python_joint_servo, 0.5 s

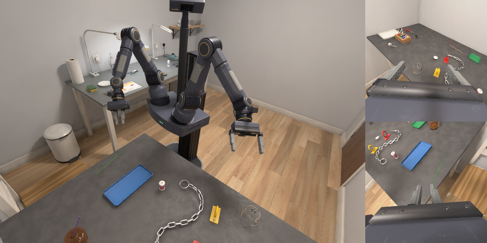R joints -32 34 -8 110 51 18 105, 463 81 168, 30 62 -72, 81 -56 -15, 22. L joints 63 -5 -34 116 95 42 59, 148 674 262, 58 68 -44, 77 -63 6, 110. Torso joints 493. Base. Camera 713 896 774, -53 -61 -59, -78 62 6
right.servo_j([-0.562, 0.589, -0.139, 1.914, 0.896, 0.319, 1.828])
right.gripper.move(0.022)
left.servo_j([1.105, -0.093, -0.588, 2.029, 1.666, 0.733, 1.037])
left.gripper.move(0.110)
torso.move(0.493)
base.move(0.000, 0.000, 0.000)

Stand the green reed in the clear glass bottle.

right.servo_j([-0.303, 0.907, 0.382, 1.934, 0.814, -0.514, 1.992])
left.servo_j([1.154, 0.387, -0.595, 1.930, 2.185, 1.002, 0.645])
